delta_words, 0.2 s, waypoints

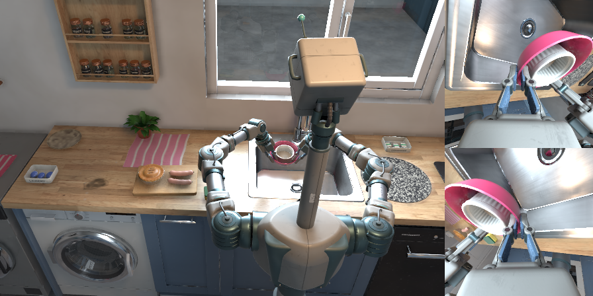R 348 1179 1400, -40 91 13, 78 42 -47, 4. L 239 1178 1407, 42 91 9, 83 -42 37, 6. Base. Camera 1287, 0 62 78, 100 0 0

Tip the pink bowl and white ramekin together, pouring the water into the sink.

R down 3 away 4 tipaway 7 close 4 L down 3 away 5 tipaway 7 close 6 B500500500
